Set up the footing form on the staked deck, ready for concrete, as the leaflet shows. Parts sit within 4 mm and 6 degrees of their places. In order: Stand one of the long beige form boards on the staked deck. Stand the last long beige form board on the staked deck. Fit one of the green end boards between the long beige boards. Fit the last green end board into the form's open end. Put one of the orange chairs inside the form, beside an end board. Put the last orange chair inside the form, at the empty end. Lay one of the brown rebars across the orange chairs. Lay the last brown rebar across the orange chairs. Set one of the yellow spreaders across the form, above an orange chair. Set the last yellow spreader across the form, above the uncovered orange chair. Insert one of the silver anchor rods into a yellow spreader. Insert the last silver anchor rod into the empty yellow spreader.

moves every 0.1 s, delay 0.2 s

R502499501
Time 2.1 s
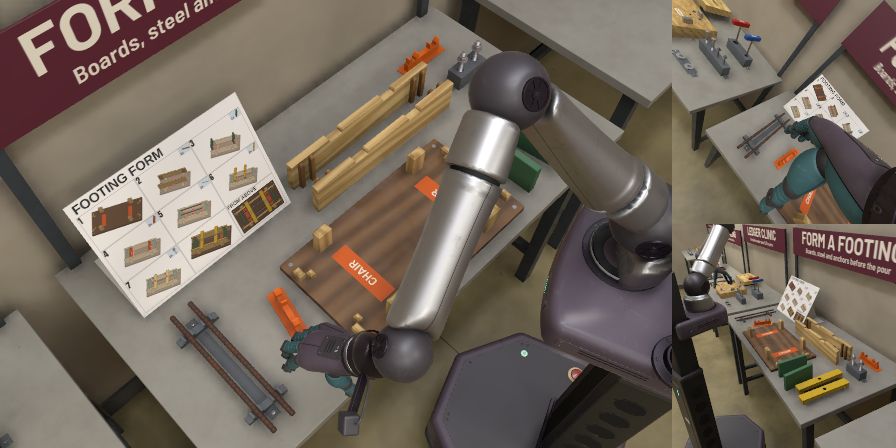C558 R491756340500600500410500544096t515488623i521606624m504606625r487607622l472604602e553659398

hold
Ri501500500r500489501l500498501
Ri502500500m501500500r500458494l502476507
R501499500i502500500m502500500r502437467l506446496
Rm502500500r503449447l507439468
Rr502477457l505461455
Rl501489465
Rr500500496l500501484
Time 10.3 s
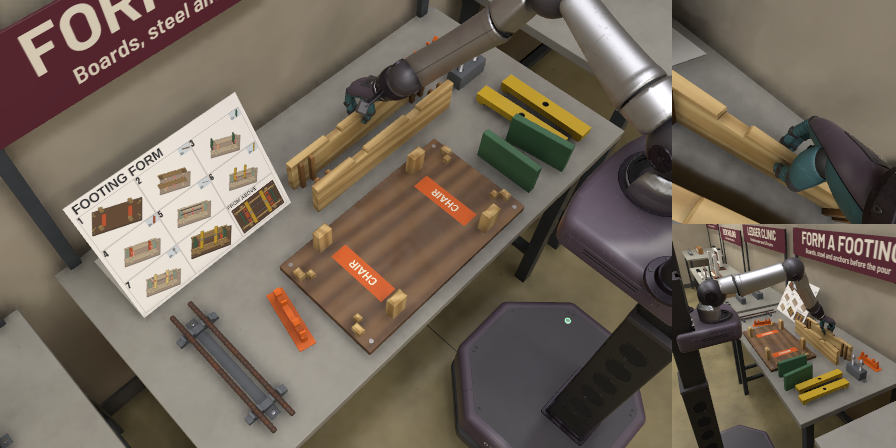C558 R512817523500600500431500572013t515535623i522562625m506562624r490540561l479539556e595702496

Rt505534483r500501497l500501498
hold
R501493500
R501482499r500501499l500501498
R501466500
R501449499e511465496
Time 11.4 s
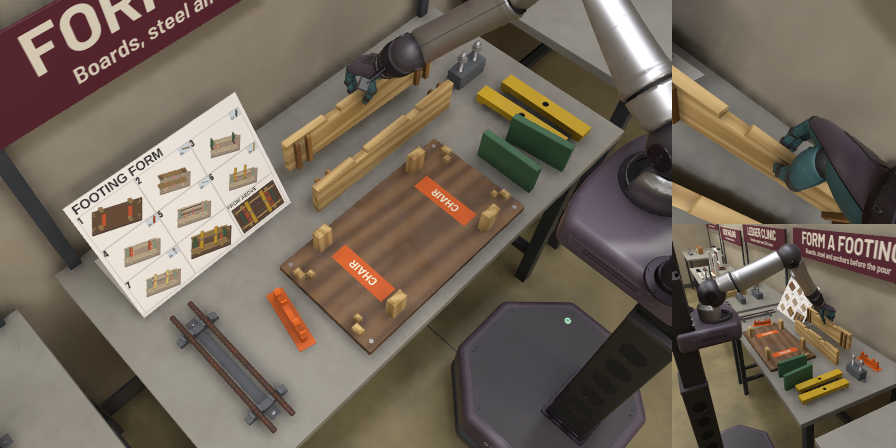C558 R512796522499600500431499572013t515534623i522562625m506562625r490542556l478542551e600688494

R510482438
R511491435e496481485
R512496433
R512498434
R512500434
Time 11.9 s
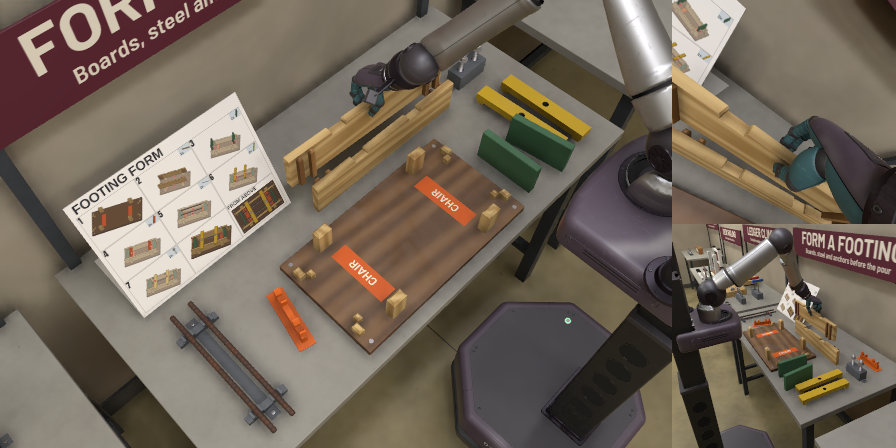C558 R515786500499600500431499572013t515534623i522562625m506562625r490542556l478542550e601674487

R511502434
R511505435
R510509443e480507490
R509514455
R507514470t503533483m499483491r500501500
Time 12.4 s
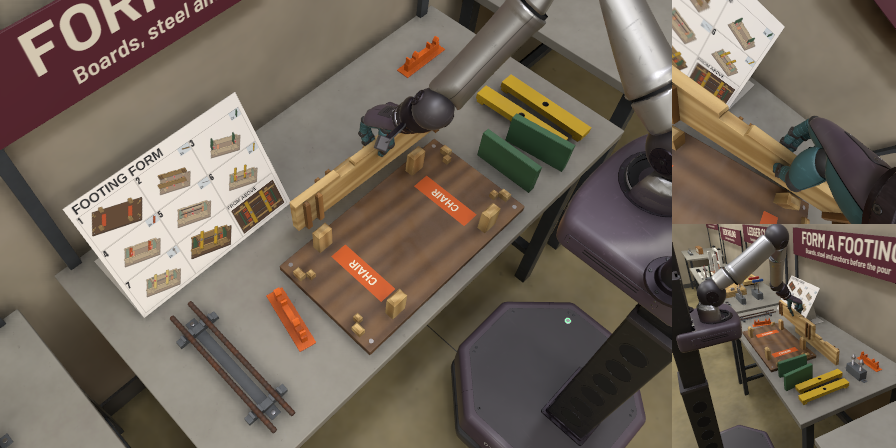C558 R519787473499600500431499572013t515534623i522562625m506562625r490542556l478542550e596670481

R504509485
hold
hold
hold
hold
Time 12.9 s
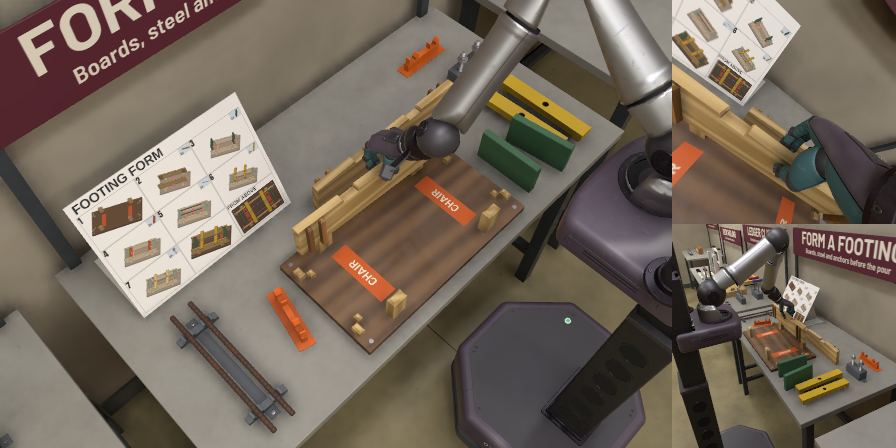C558 R521792463500600500431500572013t515534623i522562625m504562624r490543556l478542550e590674479

hold
R502499499500498501500
R502501499500497502500
R503506499500495503500t502533484i499480492
R502511499500495503500
R502517500
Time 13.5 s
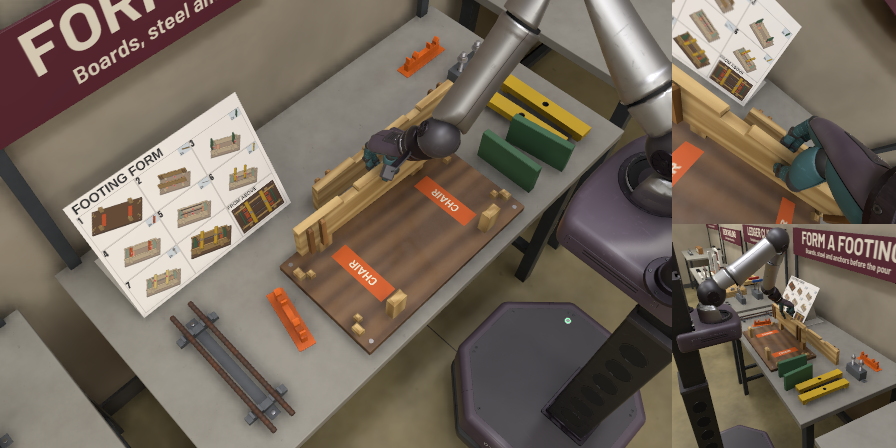C558 R521792463499600500430499571013t515534623i522562625m504562624r490543556l478542550e590674480

R500522500
R500525502i496483493
R499526502500500501500
R501525501
R502529500t508535482m501485493
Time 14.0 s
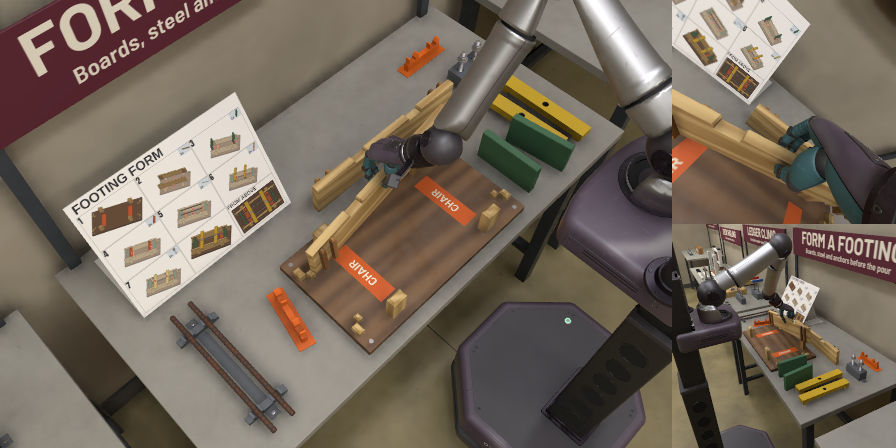C558 R520799463497600500427497568013t513534623i524561625m504561624r490543556l478542550e588680482

R501531501e491530507
R503535500
R503536499
R498500501499500500500
hold
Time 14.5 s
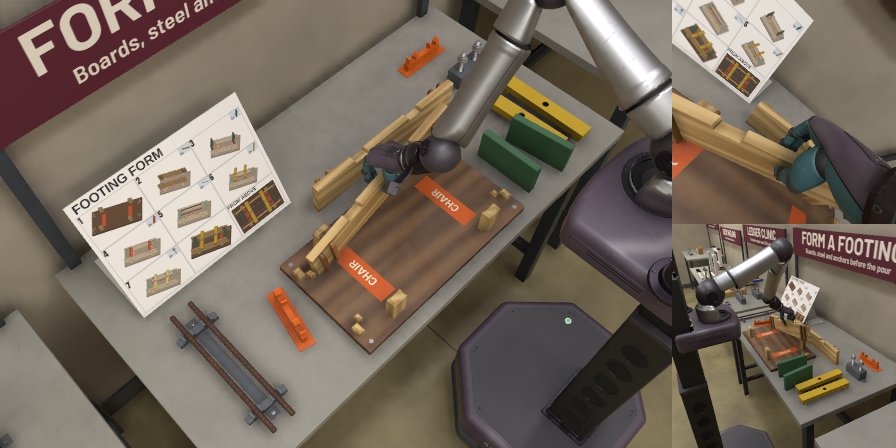C558 R520803464495600503427494568013t513530624i522558624m505558622r490543554l478542550e585685483

hold
hold
hold
R502492499
R502484499499501502500
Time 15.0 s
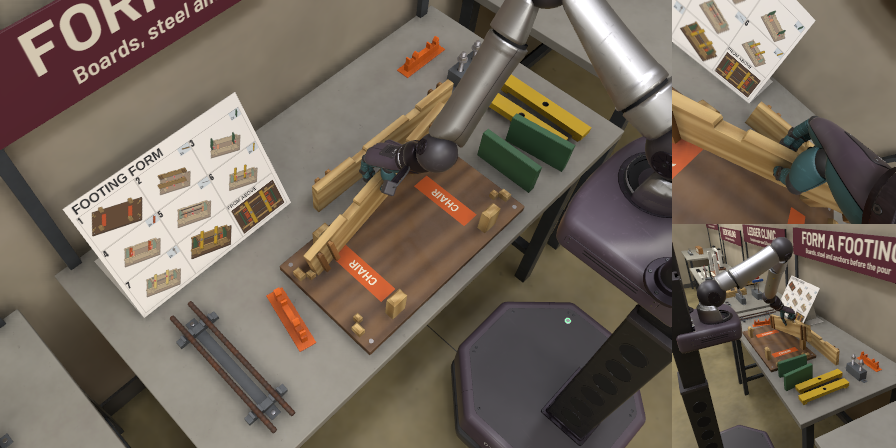C558 R519803464496600503426495567013t513531624i522558624m505559623r490543556l478542550e585684482

R503479499497502503500
R505479498496503504500e515489507
R505484497494503506500t506537482i499484493m500486493e515494510
R505488497494503506500e514498511
R505491497493503506500
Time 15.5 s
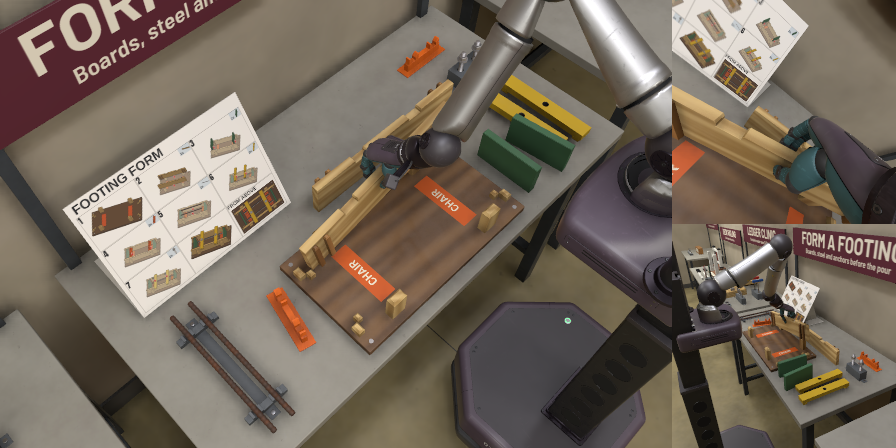C558 R519798464494600501428495569013t514532624i522560624m505559623r490543556l478542550e588680482

R506491497494503506500
R506492497494504506500
R505492497495504506500
R504494498
R503496499498501502500
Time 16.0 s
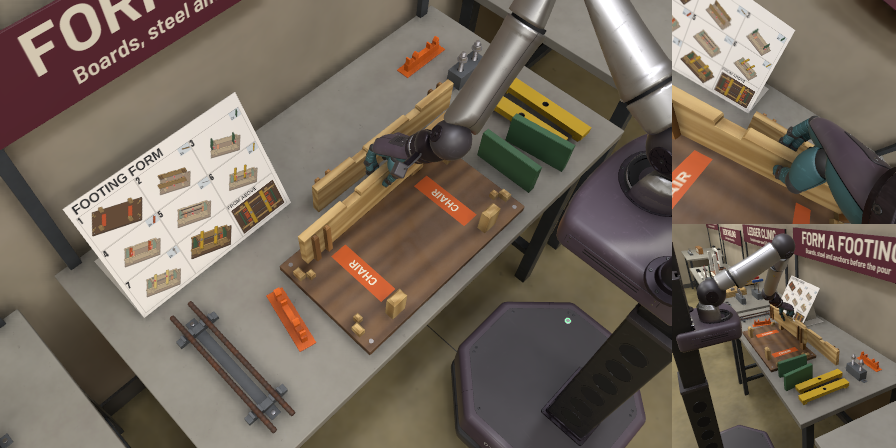C558 R521795462485599492431495572013t514532624i524559624m505560623r490543556l478542550e594680487

hold
Rt505536483
hold
hold
hold
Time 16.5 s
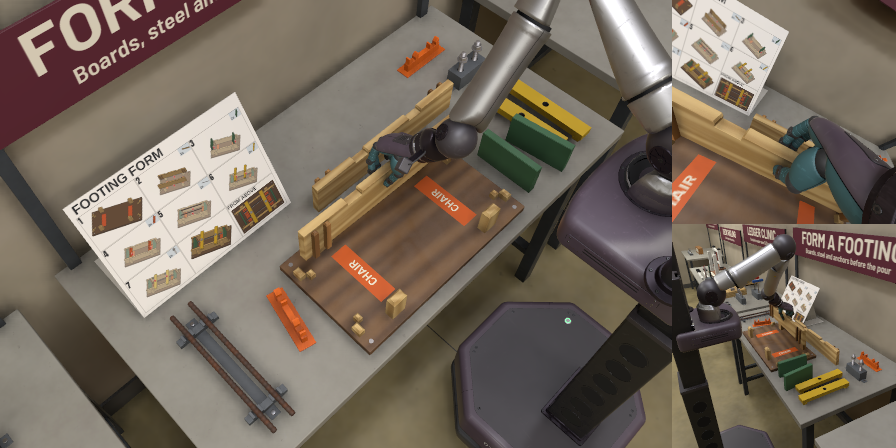C558 R521793462482598489433495574013t514532624i524559624m505560623r490543556l478542550e596680488

hold
R502499501
hold
hold
hold
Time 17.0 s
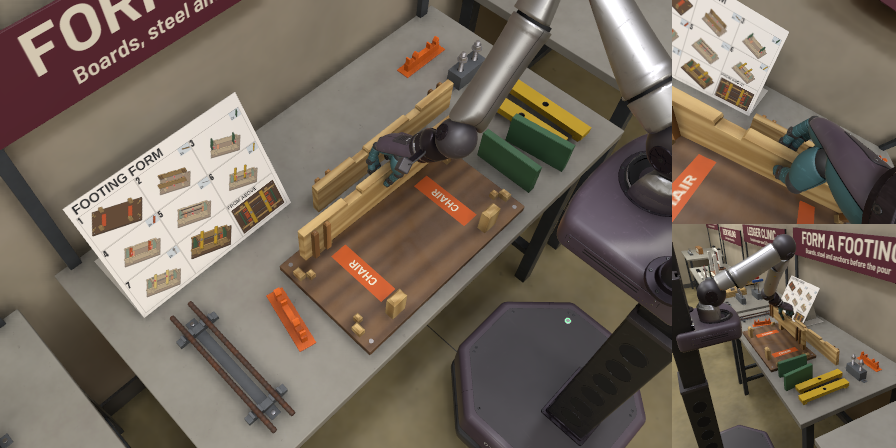C558 R521793462482598490433495574013t514532624i524559624m505560623r490543556l478542550e596680488

hold
R502499499502500500500i497483493m500485492
R503501499503500500500
R503507498504499500500
R502513499504499499500
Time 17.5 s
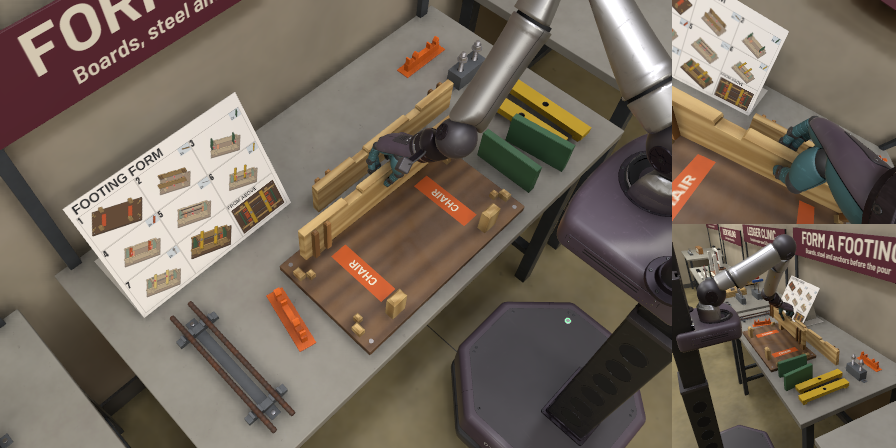C558 R521794462482598490433495574013t514532624i524559624m505560623r490543556l478542550e596680488

R500517502
R498518503502500500500
R497517506t505535484i497484493
R496516506
R497515505
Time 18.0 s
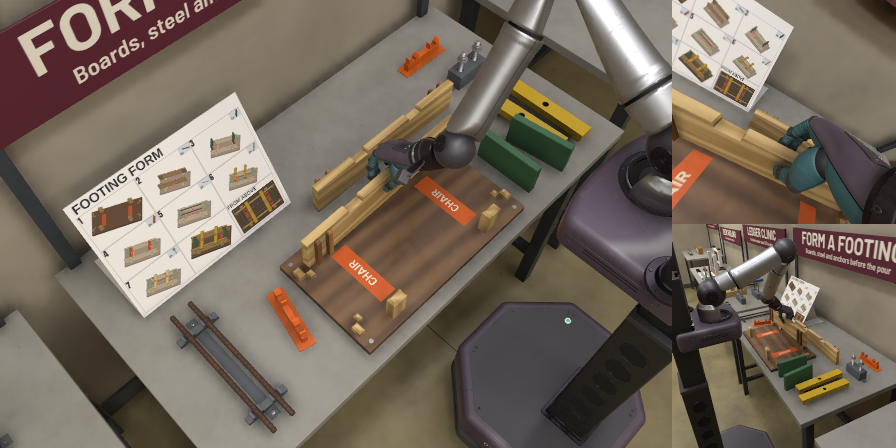C558 R521799462483598494432492573013t514532624i524559624m506560623r490543556l478542550e592685488

R499516503
R500517501e496518504
R501517500e496519504
R501518500e496521504
R502518500
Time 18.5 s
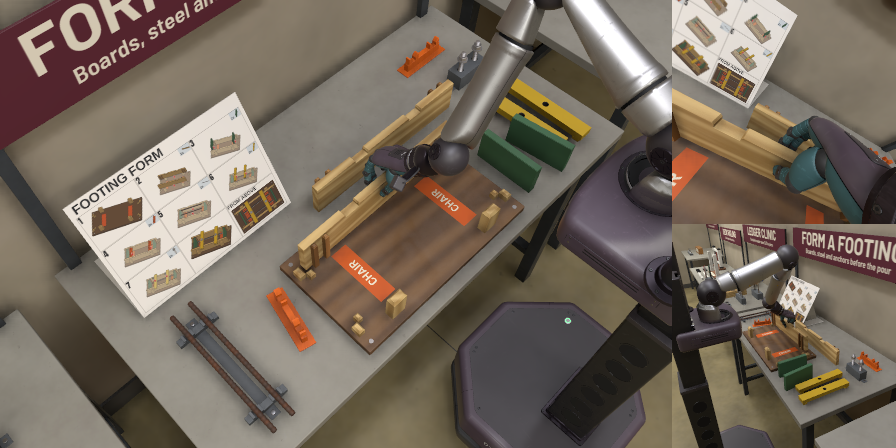C558 R520807464482598495433492573013t514531624i524559624m506559623r490543556l478542550e589692489

R502513500
hold
hold
hold
hold
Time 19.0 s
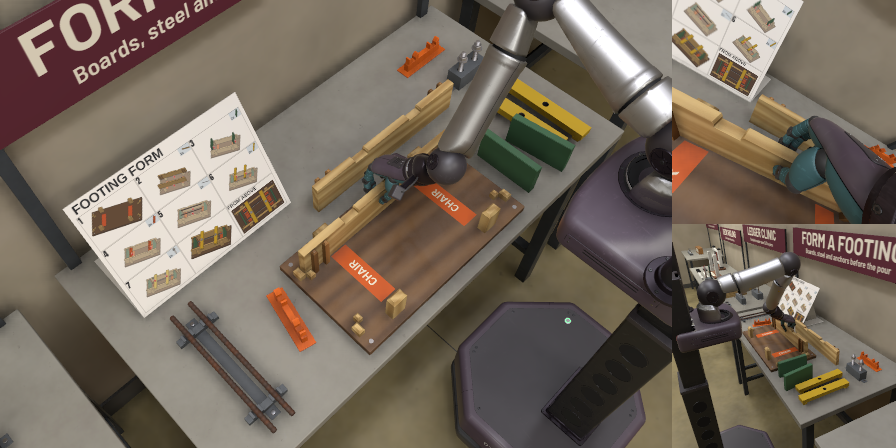C558 R520814464482598495433492573013t514531624i524559624m506559623r490543556l478542550e588698490

R501500500t502519494i498492497m500492497
Rt500499500i500499500m500499500
Rt500498500i500502500m500502500
Rt500497500i501504500m500504500
Rt500494499i500508500m500508500r500499502l500499501
Rt501494500i500508501m500508501r500498505l501498505
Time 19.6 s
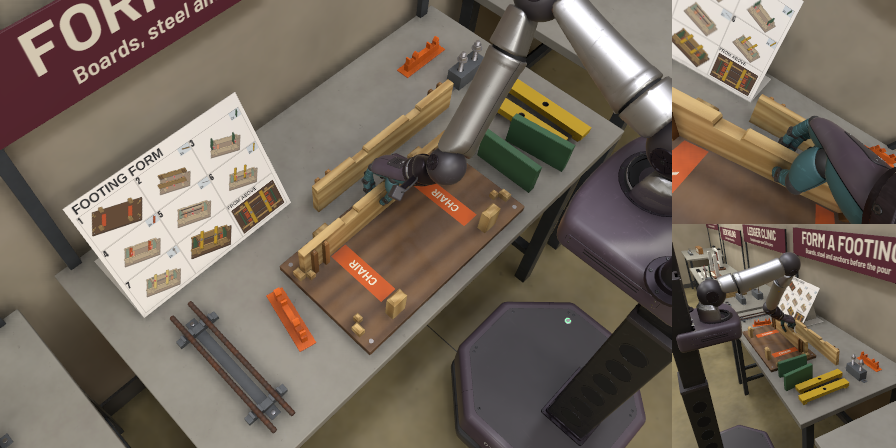C558 R520814464482598495433492573018t514528624i524561624m506561623r490543556l478542550e588699490

Rt501497501m500505502r500499504l501499504
Rr501497504l501499506
Rt500501500r500498504
Rr500498504l500499504
Rr500500503l500500502
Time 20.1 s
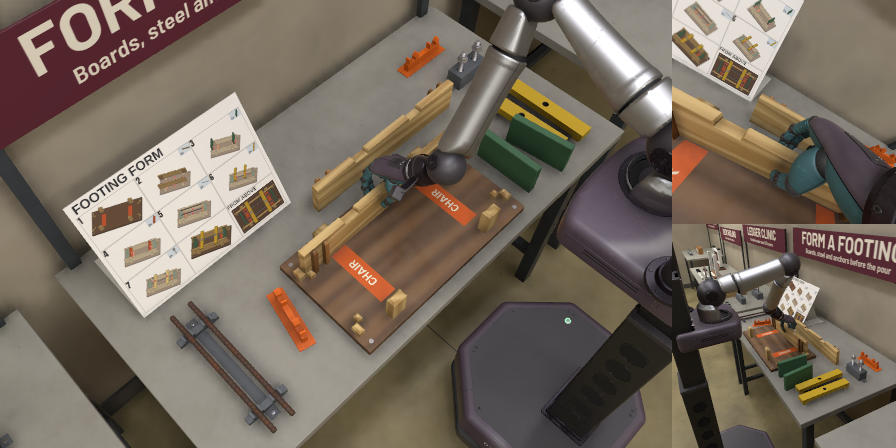C558 R520814464482598495433492573031t515523625i524569625m506569625r490540561l478540556e588699490

Rr500500503
R501493500r500501503l501500501
R501481500r500501503
R502465501
R502450504r500501500
R504446515500500498500r500500499e524448493
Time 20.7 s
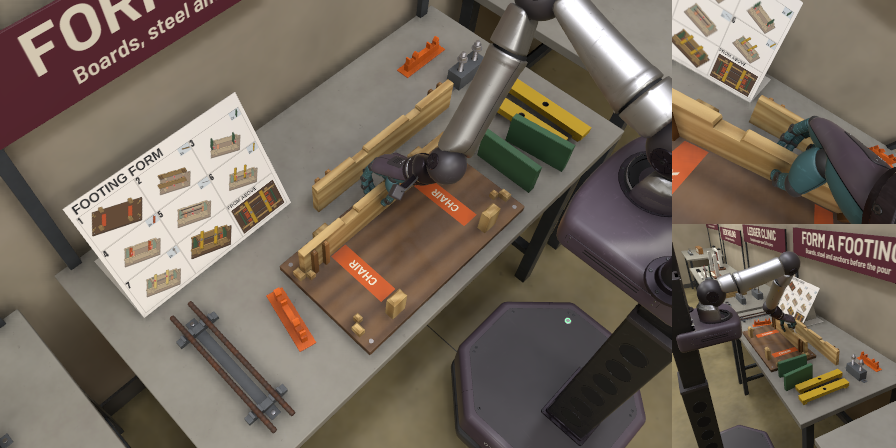C558 R519812464482598495433492573030t515524624i524569625m506569625r490540567l479539560e588697490

R506452532501500496500
R509465548502499494500t500499500i499502500m500502500
R509478559502499493500
R510489565502499492500e521479498
R511498568502500492500
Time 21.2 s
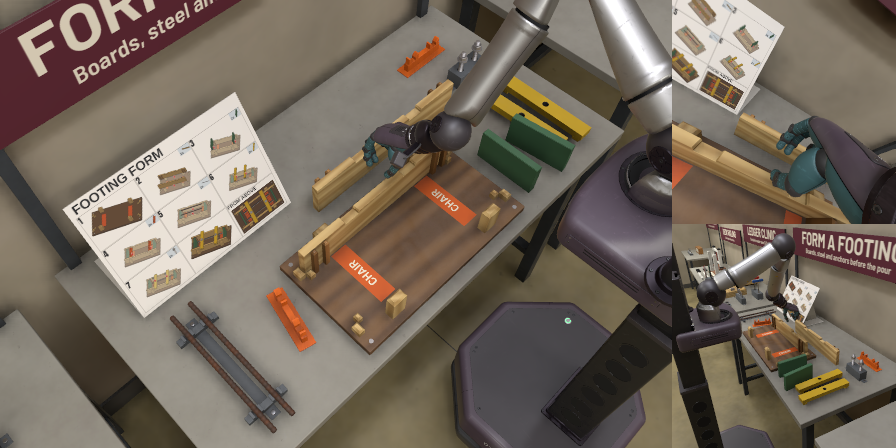C558 R521794472486599496432493573031t515524624i524570625m506569625r490540567l479539560e597678487

R511508565502500493500
R510520560502500493500
R508530548502500495500
R506535532502500496500
R504530517
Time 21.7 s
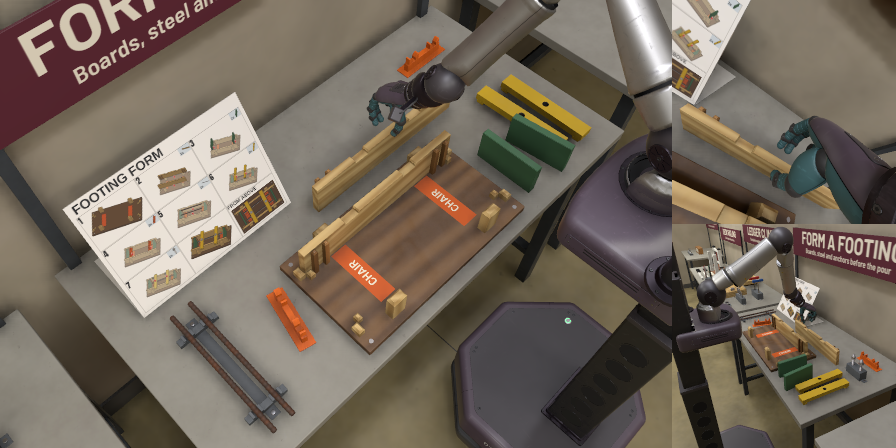C558 R525794499497600498431499573033t515523624i523571625m506571625r490540566l479539560e603673488

Re498518509
R502508502
hold
R501500500
hold
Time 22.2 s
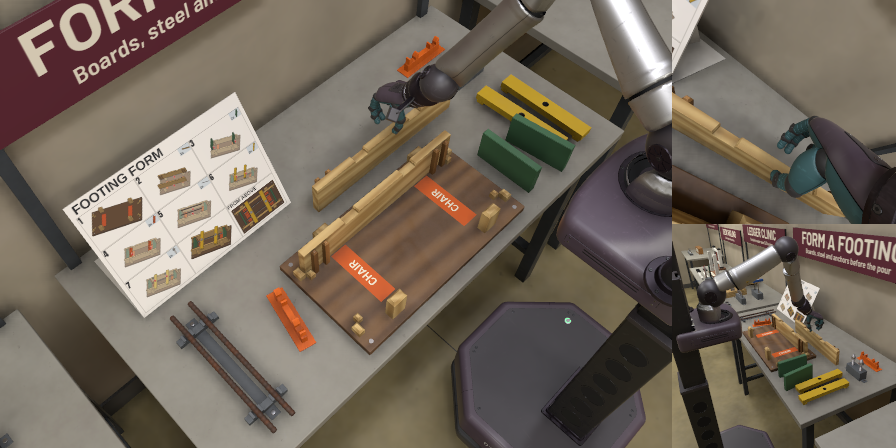C558 R527804507500600500431500573033t515523624i523571625m506571625r490540566l479539560e601682492

hold
hold
hold
R500498499
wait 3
R502507500
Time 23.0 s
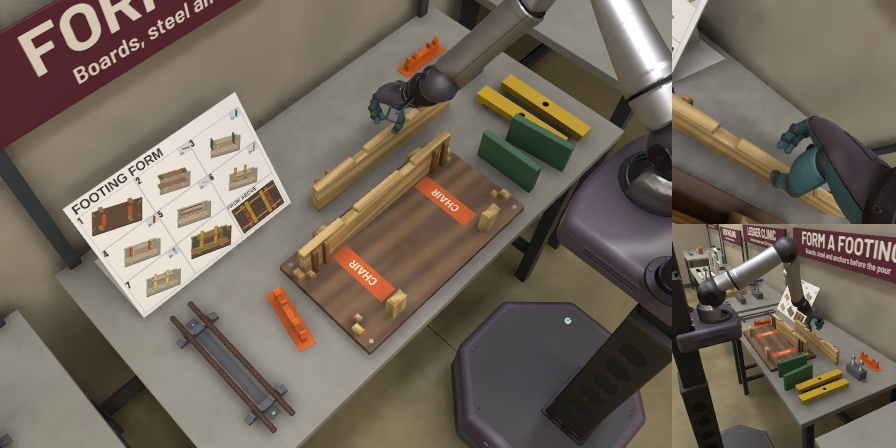C558 R527804507500600500431500573033t515523624i523571625m506571625r490540566l479539560e601682492

R502515501
R502524501500499500500
R502527500
R502526500
R501521499
R501514499
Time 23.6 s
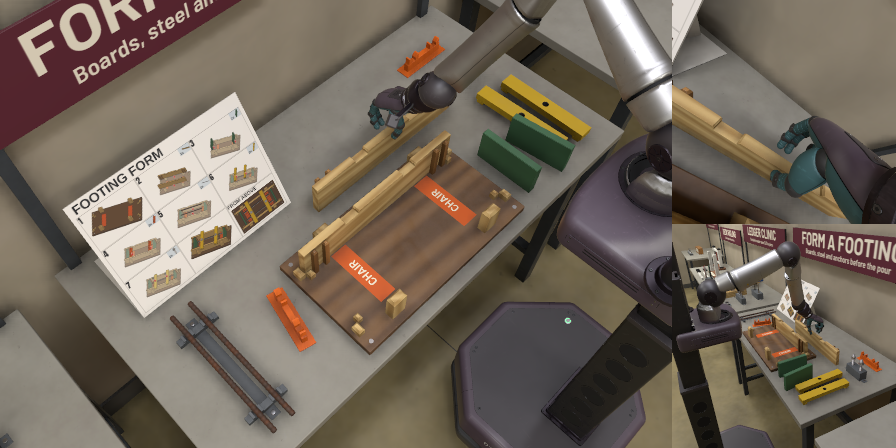C558 R527811507500600500431500572033t515523624i523571625m506571625r490540566l479539560e600687494

hold
hold
Rt500506500i500494500m500494500
Rt500512500i500488500m500488500
Ri500488500
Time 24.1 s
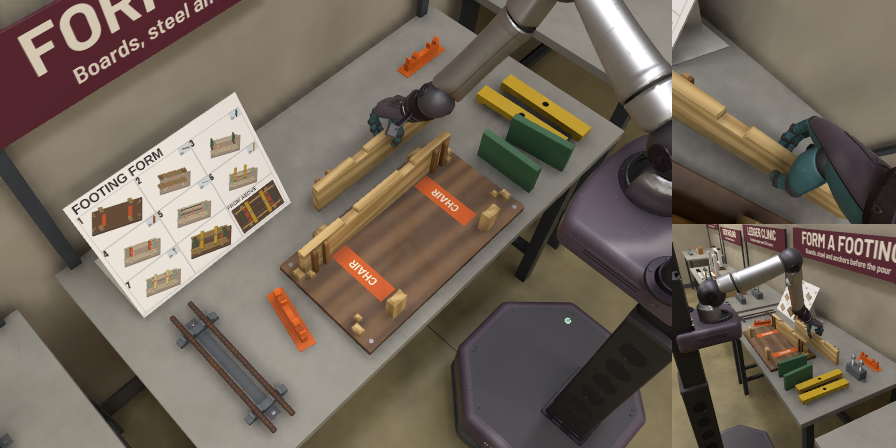C558 R527817507500600500431500572033t515523624i523571625m506571625r490540566l479539560e599693495

Rt501509498i500496499m500495498r500500499l500500499
Rt502521492i499492496m499492495r500500497l500500497
Rt504534484i497485493m499485492
R501499500t505534483i497482493m499483491r500500497l501500497
Rt505534483i497480493m499481491r500500497l501501498
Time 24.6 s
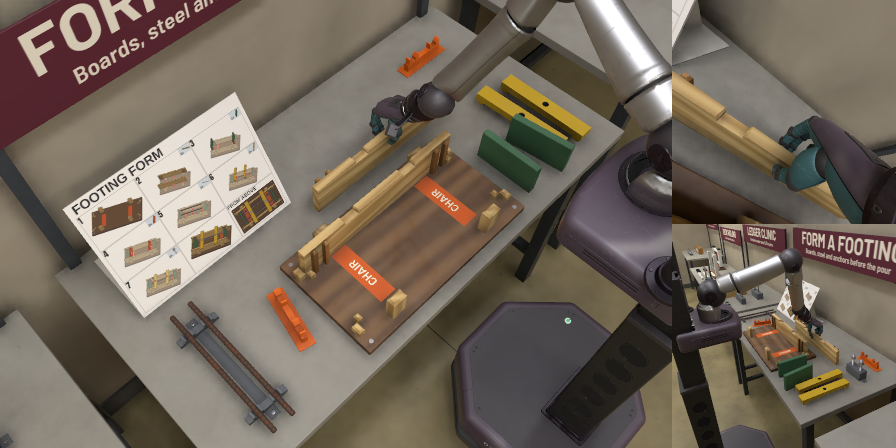C558 R527817507500600500431500572015t515533624i524563625m506563625r490540565l479539559e599693495

Rt505534483i498480492r500500497l501501498
Rr500500497l500500498
Rr500500497l500500498
hold
Rt504533484i496482493m499483492r500501497l500500498
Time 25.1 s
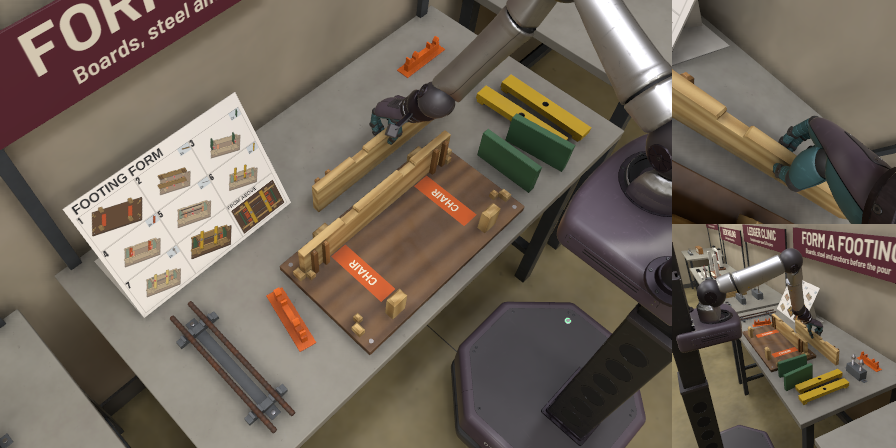C558 R527817507500600500431500572013t515534624i524562625m507562625r490540561l479540555e599693495

R501493500
R501482500t504532485i497483493l500501498e504486497
R501466500t504531485m498483492r499501499
R501450500m498484492
R502439498t503530486i497484494r499501499
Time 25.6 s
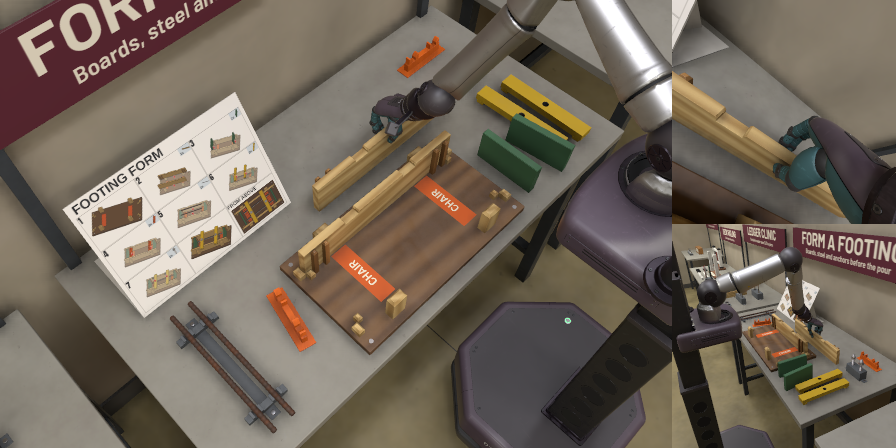C558 R527814507500600500431500572013t515534624i524562625m508562625r491541557l479541552e599692495

R502433497r500502499l500501500e510444472
R505437487e512447471
R509447472e513454472
R514461456
R518475445t504529487
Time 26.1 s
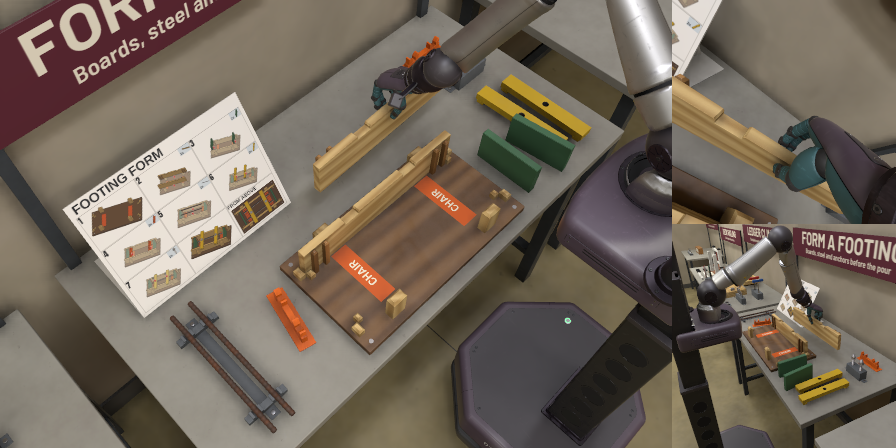C558 R527791506500600500431500572013t515534624i525561625m508562625r490543556l478542551e603671487

R520486439
R521493437
R521497437e496492489
R520498436
R521499436
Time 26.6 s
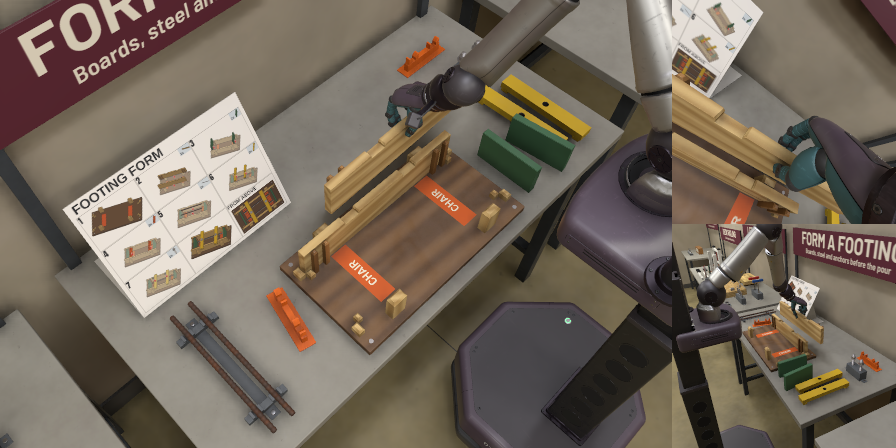C558 R534782483500600500431500572013t515534624i525561625m508562625r490543556l478542551e606659477

R521499436
R521500436
R521502436e475505486
R521506438
R520511440
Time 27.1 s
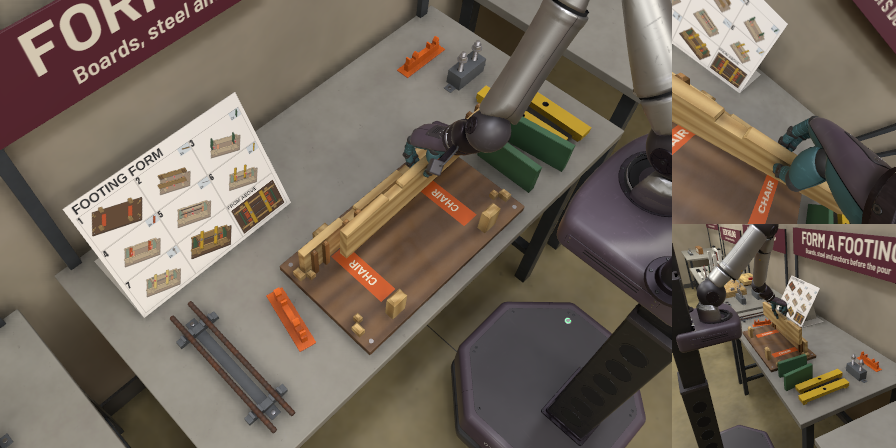C558 R542783457500600500431500572013t515534624i525561625m508562625r490543556l478542551e601658472

R517516448
R514521461
R509520476
R506513489
hold
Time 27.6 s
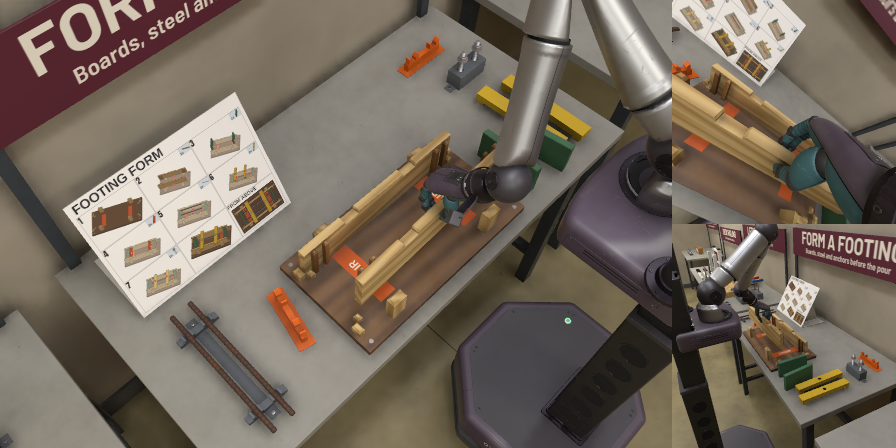C558 R548789435500600500431500572013t515534624i525561625m508562625r490543556l478542551e586665466

hold
hold
hold
R501503499500502500500
R502509499500503500500
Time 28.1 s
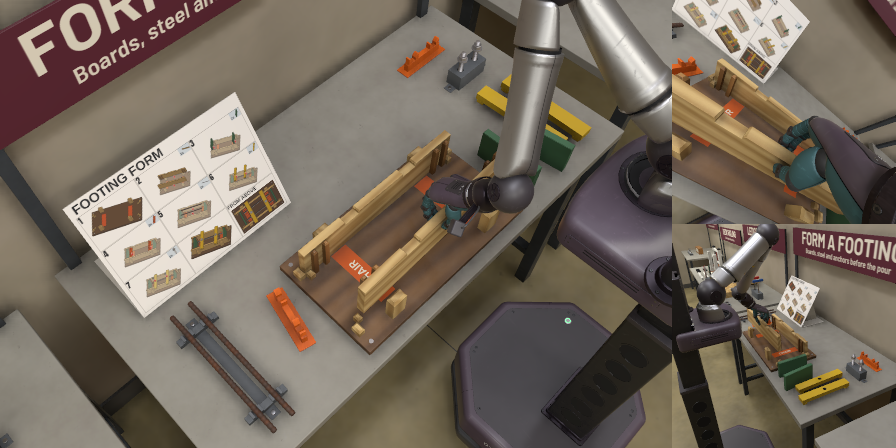C558 R549792433500600500431500572013t515534624i525561625m508562625r490543556l478542551e581669466

R503517498
R504521498t505529487m498485493e483526501
R506521495e483527500
R507518494
R507517494
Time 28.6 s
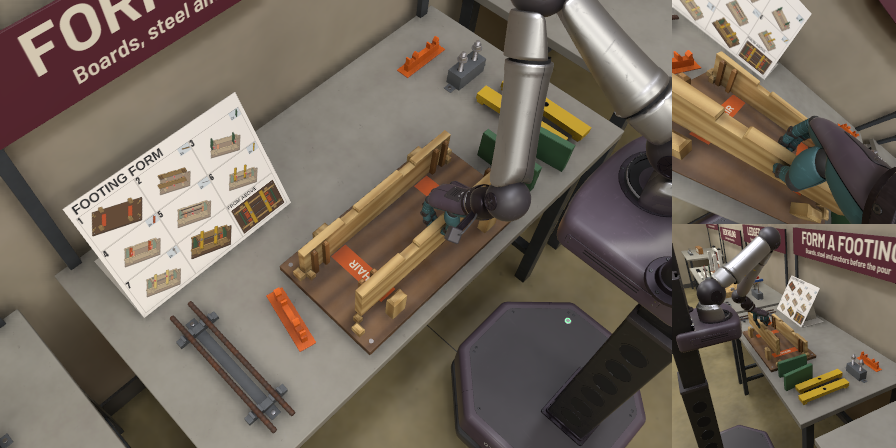C558 R550798433501600500433500574013t516534624i525562625m507562625r490543556l478542551e577674466

R505516496
R504518498
R502518499
R502520499
R502520500
